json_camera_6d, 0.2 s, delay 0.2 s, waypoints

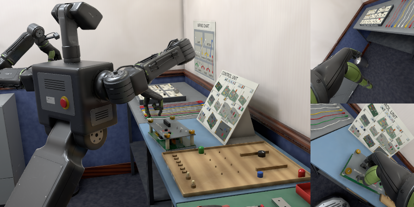R -4 49 1675, 5 97 25, 95 -12 28, 21, tips 15 22 125, 15 72 126, 6 43 75, -10 40 66, -21 39 60. L -522 -186 1864, 5 97 24, -31 24 -92, 96, tips 15 12 123, 21 -106 124, 4 -106 125, -13 -107 122, -28 -104 102. Base. Camera 579, -5 -97 -25
{"right": {"position": [-0.004, 0.049, 1.675], "rotation": [-0.304, -0.228, 0.925, 0.952, -0.122, 0.282], "gripper": 0.021, "thumb": [0.015, 0.022, 0.125], "index": [0.015, 0.072, 0.126], "middle": [0.006, 0.043, 0.075], "ring": [-0.010, 0.040, 0.066], "little": [-0.021, 0.039, 0.060]}, "left": {"position": [-0.522, -0.186, 1.864], "rotation": [0.950, 0.033, -0.312, -0.310, 0.244, -0.919], "gripper": 0.096, "thumb": [0.015, 0.012, 0.123], "index": [0.021, -0.106, 0.124], "middle": [0.004, -0.106, 0.125], "ring": [-0.013, -0.107, 0.122], "little": [-0.028, -0.104, 0.102]}, "base": [0.000, 0.000, 0.000]}

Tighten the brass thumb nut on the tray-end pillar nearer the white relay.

{"right": {"position": [-0.001, 0.053, 1.655], "rotation": [-0.580, -0.179, 0.795, 0.814, -0.186, 0.551], "gripper": 0.020, "thumb": [0.015, 0.022, 0.125], "index": [0.015, 0.071, 0.125], "middle": [0.006, 0.044, 0.075], "ring": [-0.010, 0.041, 0.066], "little": [-0.021, 0.039, 0.060]}, "left": {"position": [-0.522, -0.186, 1.864], "rotation": [0.950, 0.033, -0.312, -0.310, 0.245, -0.919], "gripper": 0.096, "thumb": [0.015, 0.012, 0.123], "index": [0.021, -0.106, 0.124], "middle": [0.004, -0.106, 0.125], "ring": [-0.013, -0.107, 0.122], "little": [-0.028, -0.104, 0.102]}, "base": [0.000, 0.000, 0.000]}
